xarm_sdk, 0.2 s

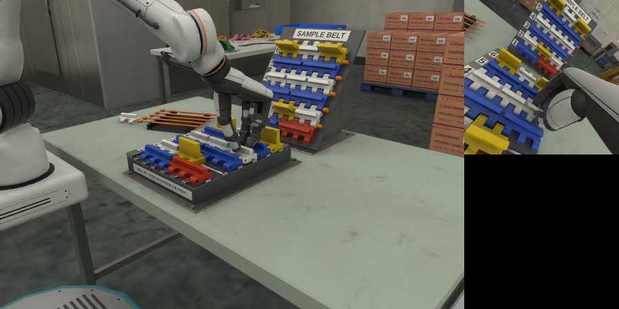R 452 -381 83, 3 0 -100, 100 -1 3, 11, tips 21 51 176, 34 83 178, 9 83 178, -14 59 80, -31 60 72. Base. Camera -164 -1003 402, 64 68 -37, 72 -69 -3
arm.set_servo_cartesian([451.6, -380.9, 83.2, 178.3, 0.2, 89.4])
arm.set_gripper_position(68)
arm.move_thumb(20.9, 50.9, 176.4)
arm.move_index(33.8, 82.9, 178.0)
arm.move_middle(8.6, 83.3, 177.8)
arm.move_ring(-14.1, 59.4, 79.7)
arm.move_little(-31.1, 59.5, 72.1)
base.move(0.0, 0.0, 0.0)

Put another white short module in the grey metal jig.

arm.set_servo_cartesian([452.3, -371.9, 101.3, 178.3, 0.2, 89.4])
arm.set_gripper_position(150)
arm.move_thumb(20.9, 40.9, 176.4)
arm.move_index(33.8, 91.9, 178.0)
arm.move_middle(8.6, 92.3, 177.8)
arm.move_ring(-14.1, 57.4, 82.7)
arm.move_little(-31.1, 58.5, 74.1)
base.move(0.0, -0.1, 0.0)
